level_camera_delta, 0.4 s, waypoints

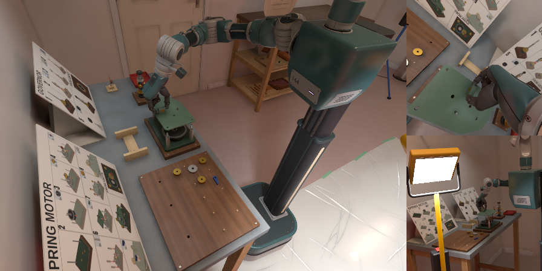R -123 529 683, 21 97 15, -83 26 -49, 14, tips 17 27 124, 17 68 125, 6 45 63, -10 43 56, -22 42 50. Base. Camera 671, 5 70 72, 100 -7 0

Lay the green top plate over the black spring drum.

R500508500500500499486t502528489i503472490m500499501r500500500l501499501 B500500500
